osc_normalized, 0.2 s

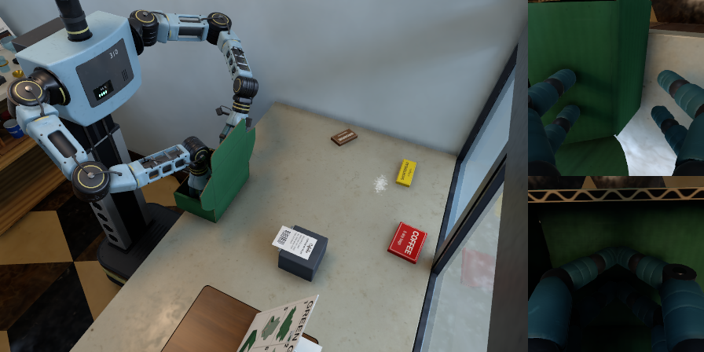R 443 -36 17, 1 0 -100, -1 100 0, 0, tips 18 -4 130, 19 5 130, -19 5 131, -19 -4 131. L 452 146 102, 0 -53 -85, -1 85 -53, 69, tips 18 43 132, 19 -42 131, -19 -43 131, -19 42 131. Base. Camera 1007 -689 1024, -31 61 -73, 89 46 0

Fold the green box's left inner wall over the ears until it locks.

[0.000, 0.000, 0.000, 0.000, 0.000, 0.000, 1.00, 0.000, 0.000, 0.000, 0.000, 0.000, 0.000, 0.000, 0.000, 0.000, 0.000, 0.000, 0.000, -0.002, -0.096, -0.108, 0.000, 0.000, 0.000, -0.25, 0.000, 0.000, 0.000, 0.000, 0.000, 0.000, 0.000, 0.000, 0.000, 0.000, 0.000, 0.000, 0.000, 0.000, 0.000]
